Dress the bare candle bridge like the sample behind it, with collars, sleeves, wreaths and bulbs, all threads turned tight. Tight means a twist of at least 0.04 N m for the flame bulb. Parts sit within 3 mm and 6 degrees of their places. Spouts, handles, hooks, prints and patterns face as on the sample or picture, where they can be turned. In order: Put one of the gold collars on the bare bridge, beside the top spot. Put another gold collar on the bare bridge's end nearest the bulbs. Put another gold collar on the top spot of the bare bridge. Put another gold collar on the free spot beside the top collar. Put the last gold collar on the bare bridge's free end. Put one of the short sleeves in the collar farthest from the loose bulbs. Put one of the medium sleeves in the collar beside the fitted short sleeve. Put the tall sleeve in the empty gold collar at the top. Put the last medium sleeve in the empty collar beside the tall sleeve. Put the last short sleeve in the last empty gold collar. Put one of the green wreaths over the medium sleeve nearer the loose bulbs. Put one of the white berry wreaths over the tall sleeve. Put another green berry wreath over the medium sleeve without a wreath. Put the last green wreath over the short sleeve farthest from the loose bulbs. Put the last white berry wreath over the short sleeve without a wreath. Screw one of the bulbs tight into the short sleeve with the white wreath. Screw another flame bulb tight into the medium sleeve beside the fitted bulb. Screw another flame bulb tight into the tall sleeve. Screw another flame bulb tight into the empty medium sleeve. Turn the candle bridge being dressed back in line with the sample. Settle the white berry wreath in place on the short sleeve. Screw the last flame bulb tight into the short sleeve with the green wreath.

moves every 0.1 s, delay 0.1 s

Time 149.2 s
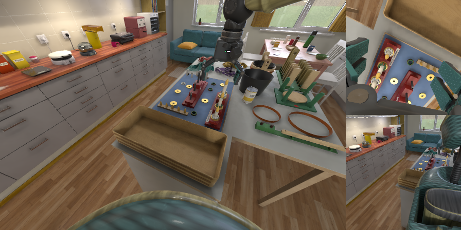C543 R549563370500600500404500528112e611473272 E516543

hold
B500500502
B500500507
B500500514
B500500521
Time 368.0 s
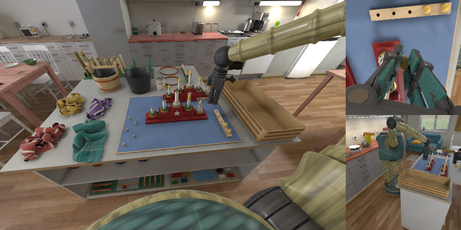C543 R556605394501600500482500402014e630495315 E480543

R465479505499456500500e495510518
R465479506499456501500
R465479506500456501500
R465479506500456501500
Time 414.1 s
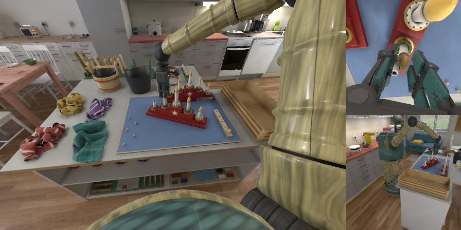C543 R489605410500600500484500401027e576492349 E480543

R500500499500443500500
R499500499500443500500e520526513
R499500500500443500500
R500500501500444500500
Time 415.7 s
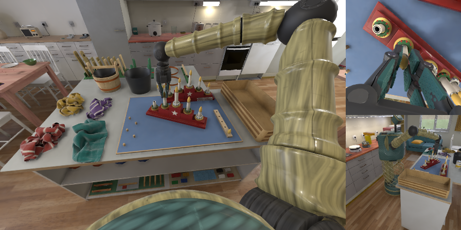C543 R489606410500600500600500505014e593515360 E480543

R499500500500516500496
R499500500500530500505
R499500499500543500500e491485493
R499500499500552500500
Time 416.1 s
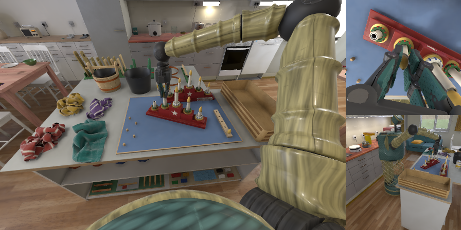C543 R489606410500600500596500474014e592512359 E480543

R499500500500555500500e486480491
R499500500500556500500
R499500500500556500500
R499500500500557500500e480477487
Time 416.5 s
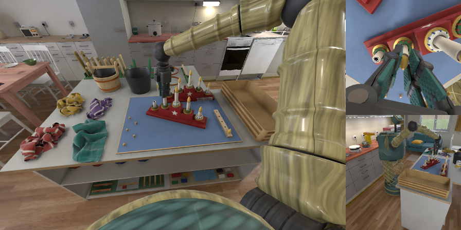C543 R489606410500600500547500412014e586503355 E480543

R499500500500558500500
R499500500500558500500
R499500500500559500500e473475485
R499500500500558500500
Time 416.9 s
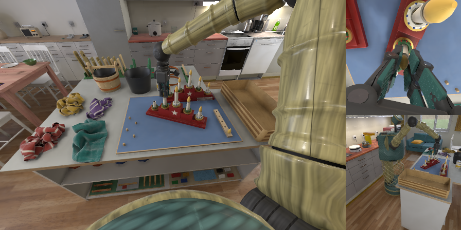C543 R489605410500600500463500407014e576492349 E480543

R499500500500558500500
R499500500500558500500
R499500500500558500500e464480481
R499500500500558500500
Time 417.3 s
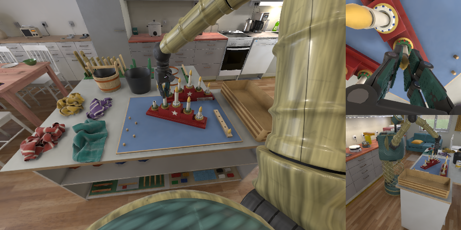C543 R489605410500600500405500468014e562482341 E480543

R500500500500558500500
R500500500500559500500e457485479
R499500500500558500500
R500500500500558500500e455491480
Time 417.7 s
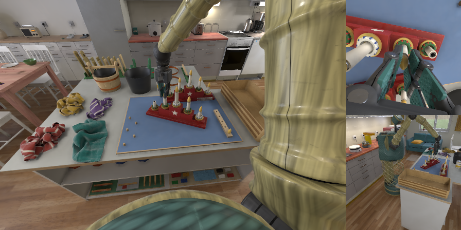C543 R489605410500600500414500552014e545475333 E480543

R500500500500558499500
R500500500500558499500e453496480
R500500500501558499500
R500500500501557499500
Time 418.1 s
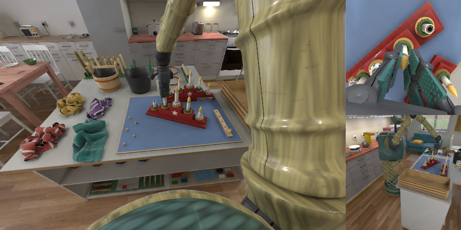C543 R489605410500600499484500599014e526472324 E480543

R500500500500550499500e459504484
R500500500500540500500
R500500500500524500500
R500500500500511500500
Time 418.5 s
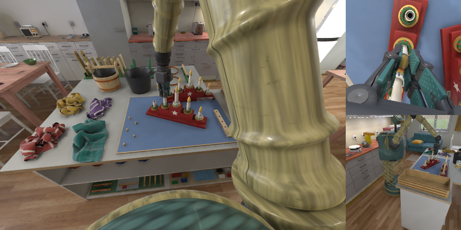C543 R489605410500600500547500588015e509473318 E480543

hold
hold
R500500500500500500490
hold
hold
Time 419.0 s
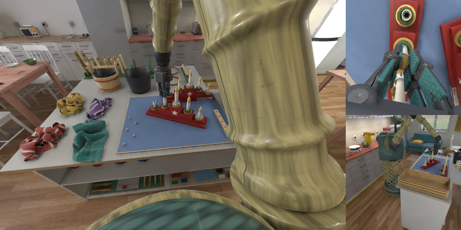C543 R489605410500600500551500586014e507474317 E480543

hold
hold
hold
R500500500500501500500
R500500500500505500500
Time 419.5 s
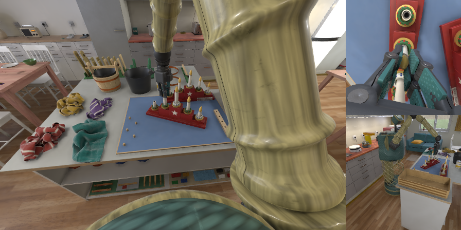C543 R489605410500600500551500586014e507474317 E480543

R500500500500508500500
R500500500500511500500
R500500500500511500500
hold
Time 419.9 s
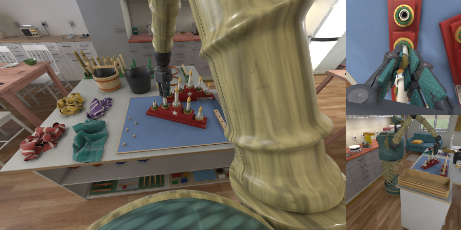C543 R489605410500600500558501581014e505474316 E480543

R500500500500504499500
hold
hold
R500500500500502500540
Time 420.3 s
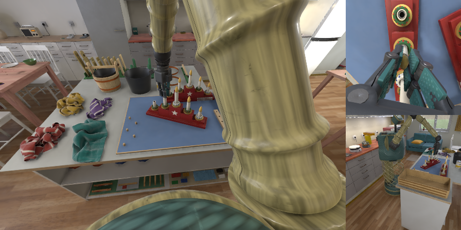C543 R489605410500600500562500579013e503474316 E480543

R500500500500502500540
R500500499500502500540
R499500499501501500534
hold
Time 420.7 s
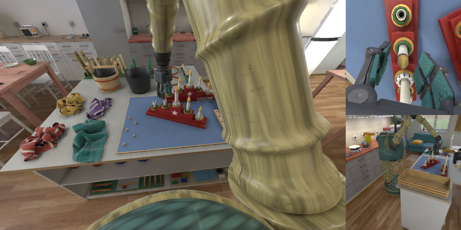C543 R489605410500600500563501578054e503474315 E480543

hold
R500496500
R499488501499499500500
R493484502500496500500
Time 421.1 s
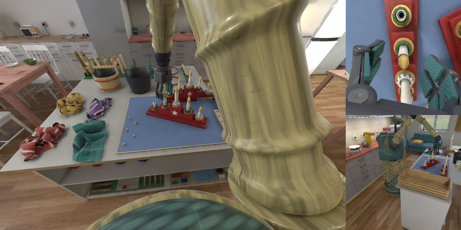C543 R489605410500600500563500578073e503474315 E480543

R483486505500490500500
R473492508500485499500
R468499511500483500500
R471506510500484500500
